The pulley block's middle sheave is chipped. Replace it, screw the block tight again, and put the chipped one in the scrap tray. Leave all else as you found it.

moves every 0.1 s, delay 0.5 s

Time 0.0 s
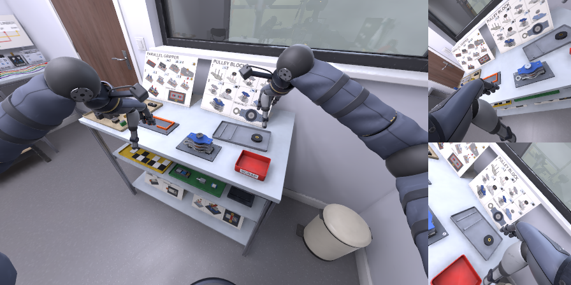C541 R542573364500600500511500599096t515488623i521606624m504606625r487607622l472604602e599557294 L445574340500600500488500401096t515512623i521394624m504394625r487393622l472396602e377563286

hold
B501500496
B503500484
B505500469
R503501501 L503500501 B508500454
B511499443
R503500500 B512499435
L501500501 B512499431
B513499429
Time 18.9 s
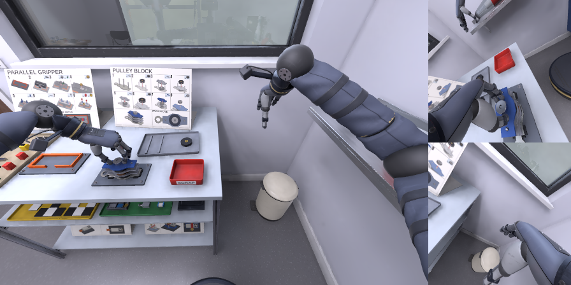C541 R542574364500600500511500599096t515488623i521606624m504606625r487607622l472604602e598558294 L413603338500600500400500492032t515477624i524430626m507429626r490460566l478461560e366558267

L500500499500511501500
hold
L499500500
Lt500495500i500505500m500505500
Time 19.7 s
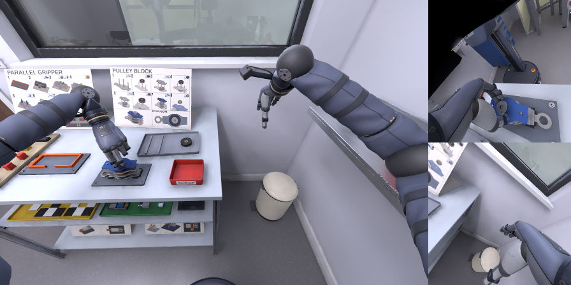C541 R542573364500600500511500599096t515488623i521606624m504606625r487607622l472604602e599557294 L414602338501600500435500576032t515477624i524430626m507429626r490460566l478461560e376558286

L499500500500497500500t501490498i499506498m499504498r500499499l500500498
L499500500500492500500t502484497i499508498m499506497r500500497l501500497
L500500500500476500500t502484496i499508498
L500500500500458500500i499509498m500508497r500500497l501499497
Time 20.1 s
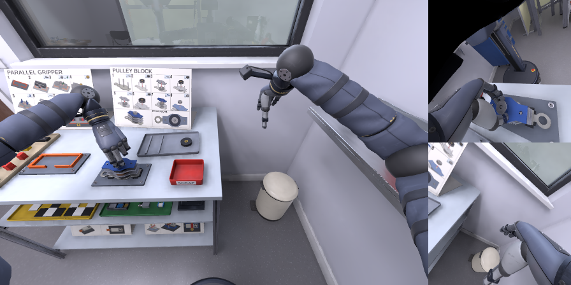C541 R542573364500600500511500599096t515488623i521606624m504606625r487607622l472604602e599557294 L413602338500600500434500575025t515475625i524434626m507434626r490460566l478461560e376558286

L500500499500450500500r500500497e478496461
L500499499500449500500l501499498
L500500500501448500500r500500497l500500498
L500500500501448500500
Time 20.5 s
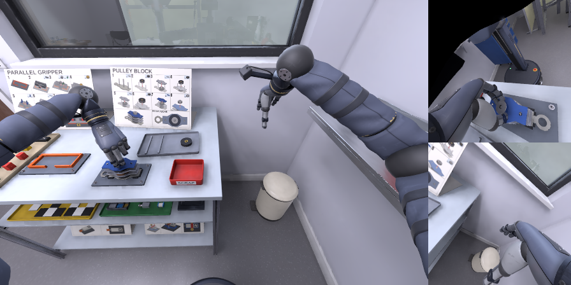C541 R542573364500600500511500599096t515488623i521606624m504606625r487607622l472604602e598557294 L413602338500600500426500567023t515473624i524435626m506435625r490460564l479461558e373558282

L499499499501449499500r500499497l500500498
L499500499501451499500
L500500500501454500500
L500499500500457500500i498509497r499499498l500499499
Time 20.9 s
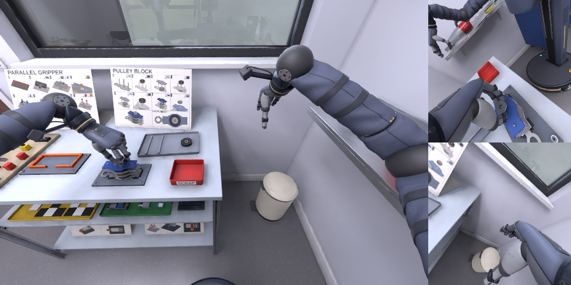C541 R542573364500600500511500599096t515488623i521606624m504606625r487607622l472604602e599557294 L413603338499600499400499500023t514473624i525435626m506435625r490460561l479460555e365557265

L500499500500458500500
L501500500500459500500
L501500499500458500500t503485496r500499499l500499499
L501500499500455500500
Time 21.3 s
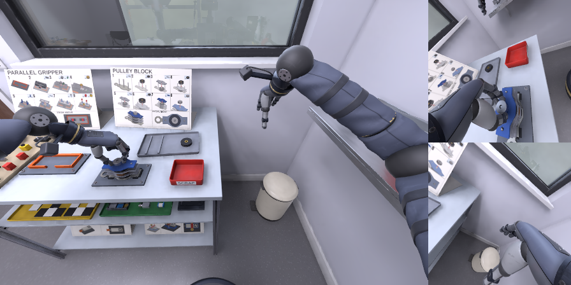C541 R542573364500600500511500599096t515488623i521606624m504606625r487607622l472604602e599557294 L413603338500600500427500431023t514473624i525435626m506435625r491459558l479460553e361556250

L501500500500452500500
L501500500500450501500
L501499500499449501500
Re500500501 L501500500499448500500e519500552
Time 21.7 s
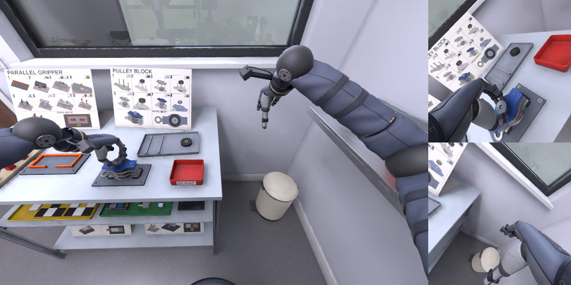C541 R542573364500600500511500599096t515488623i521606624m504606625r487607622l472604602e599557294 L413603338500600500481500402023t514473624i524436626m506435625r490458556l478459552e361555249

L501500500499449500500
L501499500499466501500
L501499500499486501500
L500499499499497501500
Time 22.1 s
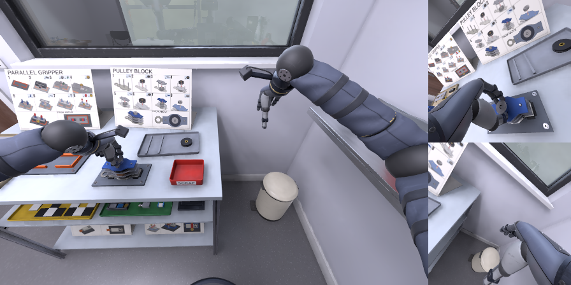C541 R542573364500600500511500599096t515488623i521606624m504606625r487607622l472604602e599557294 L413602338500600501551500414023t515473624i524436626m506435625r490458556l478458551e365559265

hold
hold
hold
hold
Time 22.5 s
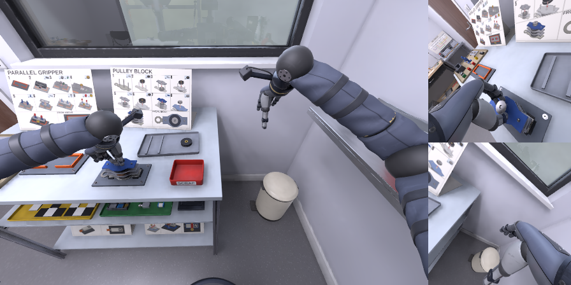C541 R542574364500600500511500599096t515488623i521606624m504606625r487607622l472604602e598557294 L413603338500600501590500457023t514473624i524436625m506435625r490458556l478458551e371558278

hold
hold
Lt502491498i499505499m500504499
L501499500500502500500t500498500i500501500m500501500
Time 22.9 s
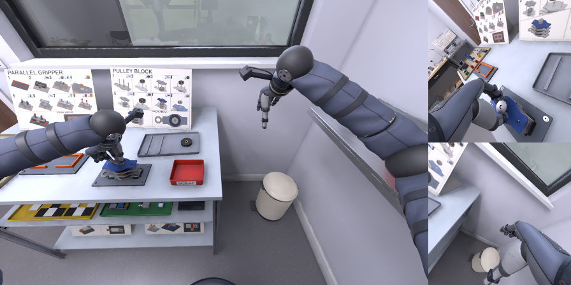C541 R542573364500600500511500599096t515488623i521606624m504606625r487607622l472604602e599557294 L413603338500600500590500457023t515473624i524436626m506436625r490458556l478458551e372559279

L501499500500507500500t500501500i500499500m500499500
L500499499500514500500t500503500i500498500m500498500
L500500499500529500500t500504500i500496500m500496500
L500500500500543499500
L500499499500550499500t500501500
L500500499500551500500i500498500m500498500r500500503l501502502
L500500499501549500500r500501504l500502505
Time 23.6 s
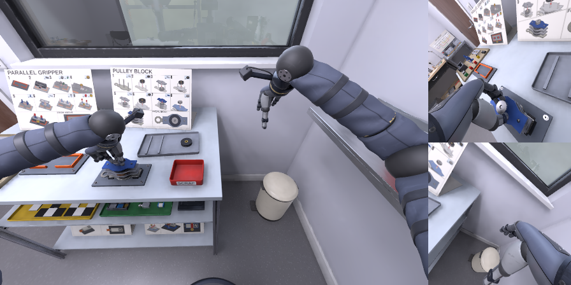C541 R542574364500600500511500599096t515488623i521606624m504606625r487607622l472604602e599557294 L413602338500600500587500451026t515475625i524434626m506434626r490458556l478458551e370558276

L500500500501547499500r500502507l500501504
L500500500500545499500i499500500l500501503
L500500500500544499500r500500504
L499499500501543499500r500500502l500500502
